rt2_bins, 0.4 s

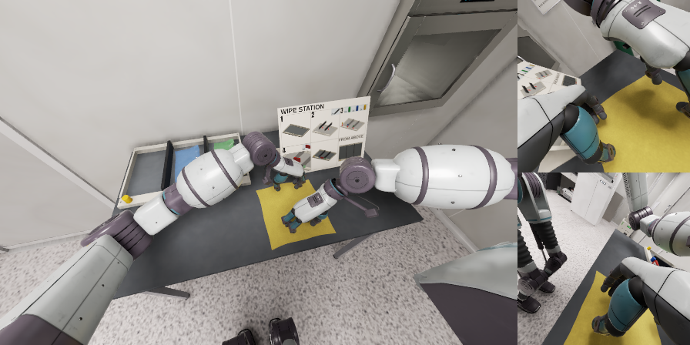R 370 -231 55, -3 -1 -100, 3 100 -1, 56, tips 21 20 153, 30 96 155, 6 97 154. L 539 -236 55, 2 -1 -100, 3 100 -1, 57, tips 21 -19 153, 30 -96 155, 6 -97 155. Base. Head -15 52. Camera 186 -20 643, 60 -16 -78, -26 -97 0

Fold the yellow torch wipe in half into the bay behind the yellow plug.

0 128 128 123 128 127 128 134 128 128 128 128 128 128 128 128 128 129 127 124 128 128 128 133 128 128 128 128 128 128 128 128 128 128 128 128 128 128
